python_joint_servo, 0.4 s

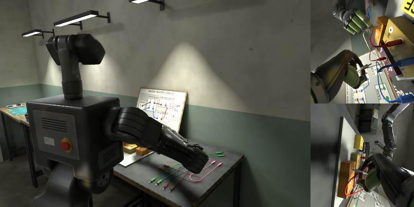R joints 47 29 -60 94 87 -39 -99, 515 42 78, 65 45 -61, -50 86 10, 1, tips 19 34 107, 21 56 109, 7 45 62, -10 43 56, -22 42 51. L joints 43 49 -51 100 82 -22 -88, 595 148 141, 89 -14 -44, 9 99 -13, 1, tips 18 -35 107, 19 -55 108, 7 -45 63, -10 -43 56, -22 -42 51. Torso joints 405. Base. Camera -472 -578 564, 86 46 -21, 46 -89 -4
right.servo_j([0.821, 0.499, -1.048, 1.636, 1.526, -0.683, -1.720])
right.gripper.move(0.001)
right.move_thumb(0.019, 0.034, 0.107)
right.move_index(0.021, 0.056, 0.109)
right.move_middle(0.007, 0.045, 0.062)
right.move_ring(-0.010, 0.043, 0.056)
right.move_little(-0.022, 0.042, 0.051)
left.servo_j([0.753, 0.859, -0.885, 1.746, 1.434, -0.392, -1.543])
left.gripper.move(0.001)
left.move_thumb(0.018, -0.035, 0.107)
left.move_index(0.019, -0.055, 0.108)
left.move_middle(0.007, -0.045, 0.063)
left.move_ring(-0.010, -0.043, 0.056)
left.move_little(-0.022, -0.042, 0.051)
torso.move(0.405)
base.move(0.000, 0.000, 0.000)

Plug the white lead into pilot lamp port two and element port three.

right.servo_j([0.807, 0.512, -1.049, 1.652, 1.522, -0.678, -1.719])
right.gripper.move(0.000)
right.move_thumb(0.021, 0.044, 0.102)
right.move_index(0.021, 0.045, 0.102)
right.move_little(-0.021, 0.041, 0.051)
left.servo_j([0.754, 0.858, -0.885, 1.745, 1.434, -0.392, -1.544])
left.gripper.move(0.000)
left.move_thumb(0.019, -0.044, 0.103)
left.move_index(0.021, -0.046, 0.102)
left.move_ring(-0.011, -0.043, 0.055)
